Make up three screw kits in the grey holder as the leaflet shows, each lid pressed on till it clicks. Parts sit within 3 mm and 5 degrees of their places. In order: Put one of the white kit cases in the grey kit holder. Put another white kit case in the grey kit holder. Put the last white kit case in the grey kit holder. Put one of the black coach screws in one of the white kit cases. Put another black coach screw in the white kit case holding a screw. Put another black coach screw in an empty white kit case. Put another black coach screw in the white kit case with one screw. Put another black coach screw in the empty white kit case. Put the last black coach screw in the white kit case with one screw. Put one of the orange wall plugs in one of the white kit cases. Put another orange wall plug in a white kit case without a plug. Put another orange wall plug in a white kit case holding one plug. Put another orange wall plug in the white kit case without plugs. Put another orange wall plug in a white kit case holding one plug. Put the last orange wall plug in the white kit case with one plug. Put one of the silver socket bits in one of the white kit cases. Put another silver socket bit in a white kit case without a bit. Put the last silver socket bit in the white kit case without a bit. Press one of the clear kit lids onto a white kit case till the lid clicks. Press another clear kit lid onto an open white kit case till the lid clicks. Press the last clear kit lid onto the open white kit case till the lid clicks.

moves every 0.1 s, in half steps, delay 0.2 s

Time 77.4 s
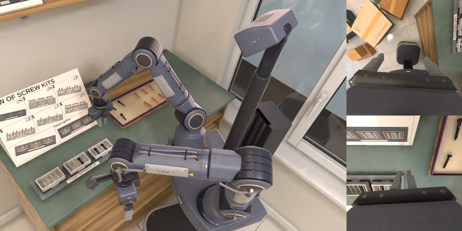C545 R448765487500600499564501577015e496647472 L488706357500600500465500594110e564635345

R535498600500496500500
R534500598500494500500
R533502601501494502500
R534504598501496502500
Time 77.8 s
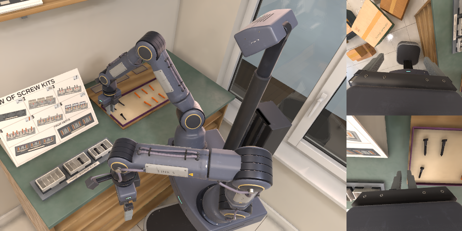C545 R455765509500600500561500579015e499647484 L488706357500600500465500594110e564635345

R533510594500496500500
R529518582500496500500
R522522557
R512520529
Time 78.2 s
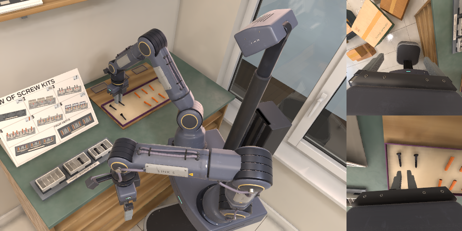C545 R461767531500600499558500582015e499650494 L488706357500600500465500594110e564635345

R506512511
hold
hold
R503498498
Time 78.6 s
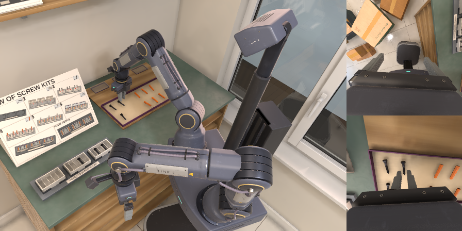C545 R464771539500600499557500582015e498655499 L488706357500600500465500594110e564635345

R503500498
R502508499502498499500
R500518497
R500526497501498502500
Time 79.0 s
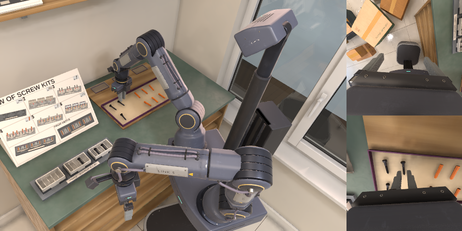C545 R464771539500600500557500582015e498655499 L488706357500600500465500594110e564635345

R502528499
R502524499
R502520499
R502512499
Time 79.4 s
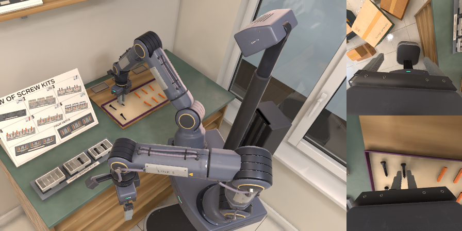C545 R464777539500600500556500583015e495657500 L488706357500600500465500594110e564635345

hold
hold
R503496498500500500497
hold
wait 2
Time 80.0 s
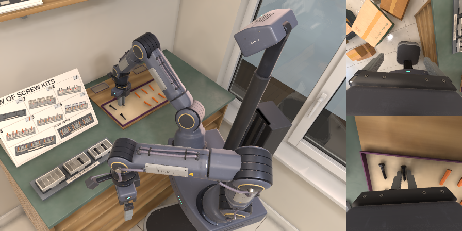C545 R464780539500600500556500583015e494659501 L488706357500600500465500594110e564635345

hold
hold
R503498500500500500497
hold
R502498499500500500497
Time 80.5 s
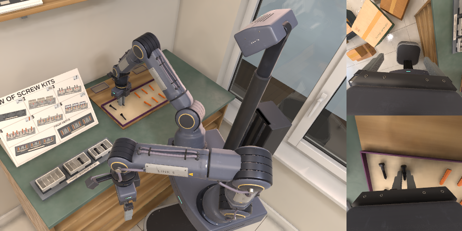C545 R464780539500600500556500583008e494659501 L488706357500600500465500594110e564635345

Re492502493
hold
hold
hold
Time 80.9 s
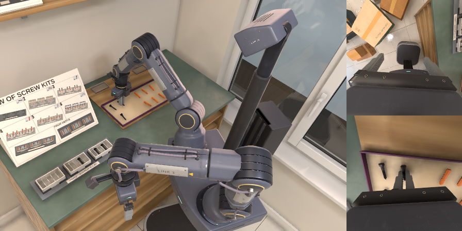C545 R464780539500600500556500583007e493659500 L488706357500600500465500594110e564635345

hold
hold
hold
R503498498
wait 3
R502482499
R502466496
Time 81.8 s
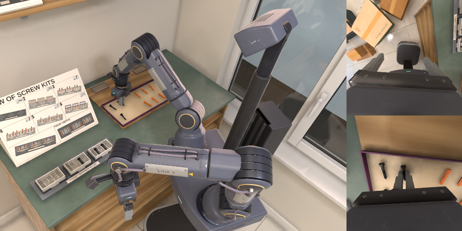C545 R464780539500600500556500583007e493659500 L488706357500600500465500594110e564635345

R499450488
R490440475
R478446449500502500500
R468458423500504500500
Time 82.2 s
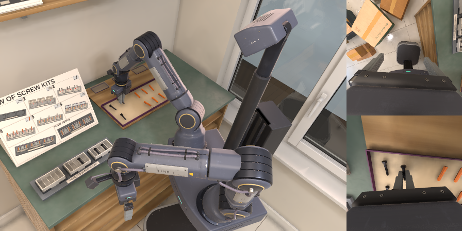C545 R463774538500600500556500583007e496655498 L488706357500600500465500594110e564635345

R461474408500506500500
R459486405500506500500
R458494401500504500500
R457498404500504500500
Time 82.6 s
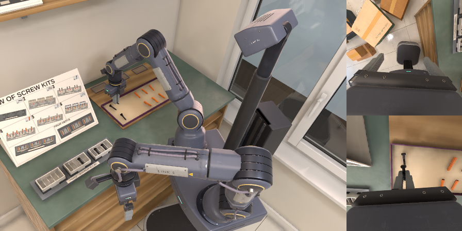C545 R455764520500600500559500581007e498648486 L488706357500600500465500594110e564635345

R457498404500506500500
R456498402
R457498399498504501500
R458500401498506501500
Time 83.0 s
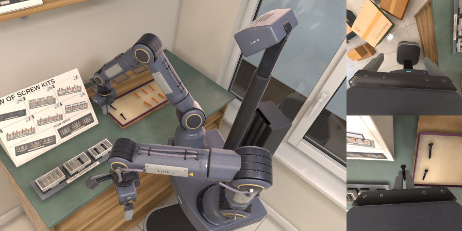C545 R447764502500600501561499579007e495648478 L488706357500600500465500594110e564635345

R459498405500506500500
R456498402500504500500
R456498402498504501500
R457498404498506501500
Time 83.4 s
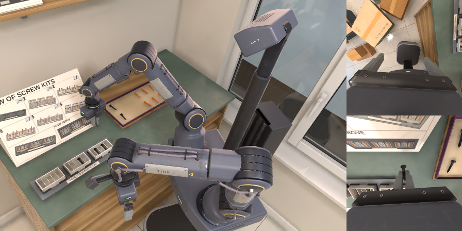C545 R436764478500600501565499576007e490651464 L488706357500600500465500594110e564635345

R461498401500506500500
R465500398500504500500
R475500397498504501500
R485500400498504501500
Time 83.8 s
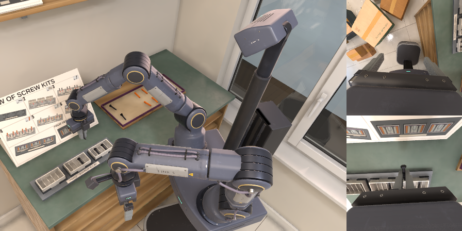C545 R427764457501600501568499574007e487656452 L488706357500600500465500594110e564635345

R497504403500504500500
R507510415
R510518444498502501500
R506522475
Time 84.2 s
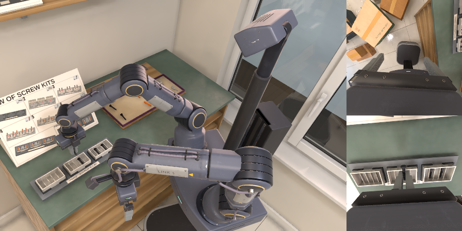C545 R425765435501600500570499572007e487659440 L488706357500600500465500594110e564635345

R502514493
R502504499
hold
hold
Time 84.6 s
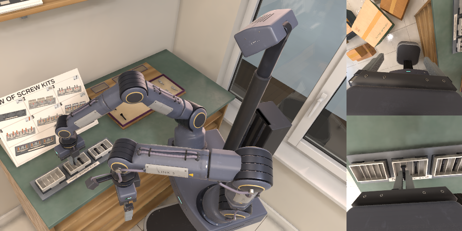C545 R425769429500600500570500571007e486661438 L488706357500600500465500594110e564635345

R501504502
R500512503
R501518502501500502500
R501520502
R503520500
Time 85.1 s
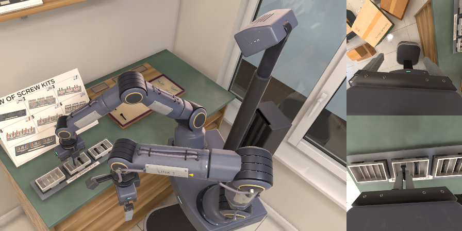C545 R425770430500600500570500571007e485662438 L488706357500600500465500594110e564635345

R501520502500500500508
R503512500
hold
hold
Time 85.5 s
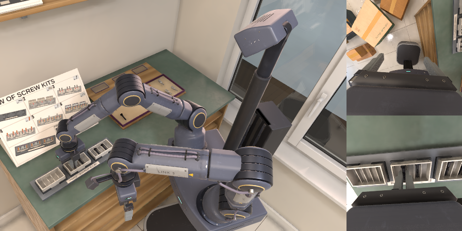C545 R425775430500600500570500571007e484664437 L488706357500600500465500594110e564635345

hold
hold
R500484500
R502470503
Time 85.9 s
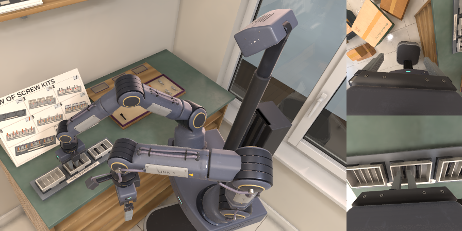C545 R425775430500600500570500571014e484664437 L488706357500600500465500594110e564635345

R508462514
R519462531
R532468557500502500500
R544478575e526464536
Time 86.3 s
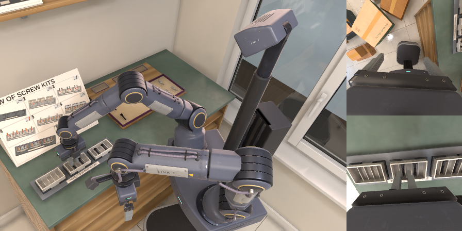C545 R426769432500600500570500571015e486661439 L488706357500600500465500594110e564635345

R550486590500504500500e523466543
R550492590
R552496592502504499500
R553498593
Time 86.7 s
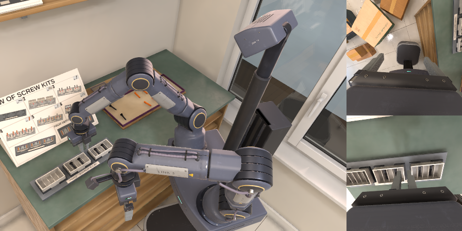C545 R435765448499600500572500570015e491653447 L488706357500600500465500594110e564635345

R553498593500502500500
R553498593500504500500
R553498590
R553498590500504500500
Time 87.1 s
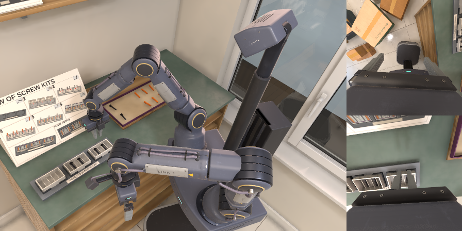C545 R446765469500600500573500568015e496647459 L488706357500600500465500594110e564635345

R553500593
R553500593502502499500
R552502589502502499500
R552506592500504500500
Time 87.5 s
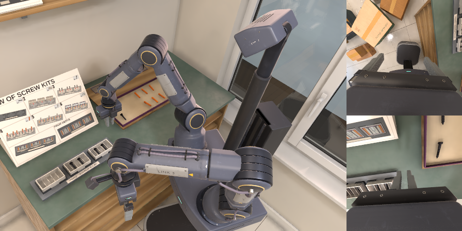C545 R457765489499600500575501566015e501644471 L488706357500600500465500594110e564635345

R550512586500504500500
R544516575
R530520551502502499500
R517522528
